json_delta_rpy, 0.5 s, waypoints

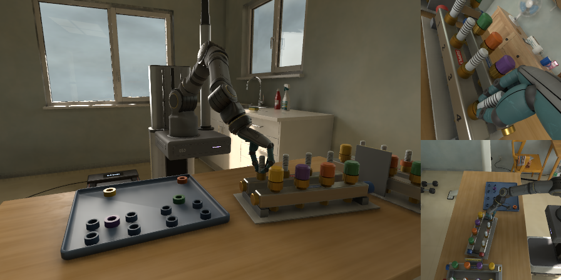R 605 46 92, 3 6 -100, 88 48 5, 6, tips 13 27 105, 20 46 106, 5 47 105. Base. Camera 1131 -332 307, -90 39 -21, 40 92 0

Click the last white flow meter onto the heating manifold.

{"arm": {"position": {"x": -0.2, "y": -0.8, "z": 0.9}, "rotation": {"roll": -0.5, "pitch": 0.8, "yaw": 0.1}, "grip": 0.00, "thumb": {"thumb_x": 2.7, "thumb_y": 15.8, "thumb_z": -5.0}, "index": {"index_x": -2.3, "index_y": -8.7, "index_z": -3.3}, "middle": {"middle_x": -0.5, "middle_y": -6.1, "middle_z": -2.5}}}
